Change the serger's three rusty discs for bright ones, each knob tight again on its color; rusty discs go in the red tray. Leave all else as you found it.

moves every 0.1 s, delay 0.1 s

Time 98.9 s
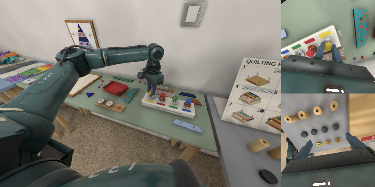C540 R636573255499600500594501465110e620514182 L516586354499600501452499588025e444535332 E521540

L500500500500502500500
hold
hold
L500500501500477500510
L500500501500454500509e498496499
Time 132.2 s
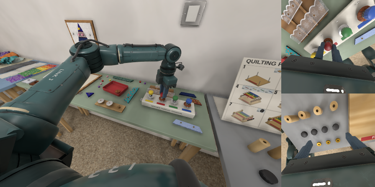C540 R636573255499600500594501465110e620514182 L531586349500600501536501407024e458530331 E521540

L500500500499443500500
L500500500499444500500e501495499
L500500500499444500500
L500500500499443500500e500493498
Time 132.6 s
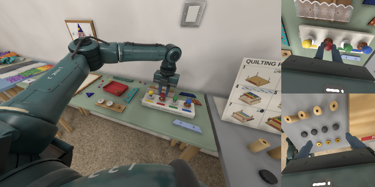C540 R637573255499600500594501465110e620514182 L531586349500600501593501464024e458528331 E521540

L500500500499443500500
L500500500499443500500
L500499500499443500500e500493498
L500498499500444500500
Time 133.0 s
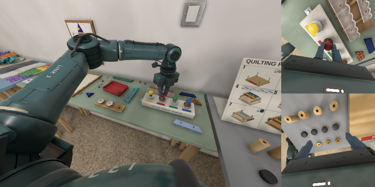C540 R636573255499600500594501465110e620514182 L531586349499600500589500546024e459526330 E521540

L500498499500444500500
L500499499500444500500e500491497
L500499500500447500500
L500498500500467500500
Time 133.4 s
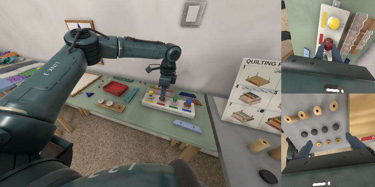C540 R636573255499600500594501465110e620514182 L531585349500600500527500596024e459522329 E521540

hold
L500500500500498500500
hold
hold
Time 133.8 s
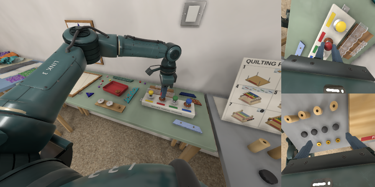C540 R636573255499600500594501465110e620514182 L531585349500600500507500600024e459521329 E521540

L500499500500515500500
L500499500500530500500
L500499500500535500500
L500499500500535500500e500503501
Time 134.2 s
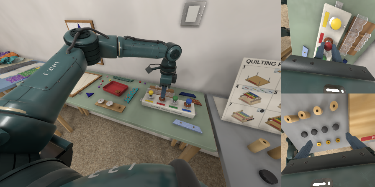C540 R636573255499600500594501465110e620514182 L531585349500600500535500594024e459522329 E521540

L500499500500535500500
L500499500500536500500
L500499500500536500500
L500499500500534500500e499501500
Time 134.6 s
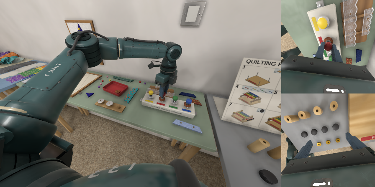C540 R636573255499600500594501465110e620514182 L531584349500600500577500563024e459524330 E521540

L500499500500527500500
L501498499500522500500
L503498494500519500500
L505498489500518500500
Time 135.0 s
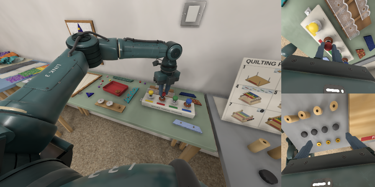C540 R636573255499600500594501465110e620514182 L531583348500600500596500529024e459524330 E521540

L507500485500517500500
L508503485500517499500
L507506486500518499500
L506509488500518500500e505502500
